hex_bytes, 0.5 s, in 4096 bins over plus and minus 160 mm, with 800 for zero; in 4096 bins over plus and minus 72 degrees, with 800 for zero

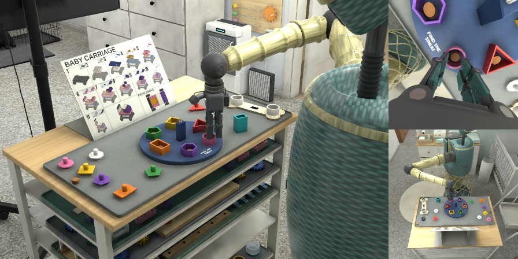R 53 801 1493, 0 100 0, -7 0 100, 31. Base. Camera 871, -1 47 88, 100 2 0

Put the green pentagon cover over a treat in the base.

A4D62C66D7FE802761ADE800800800
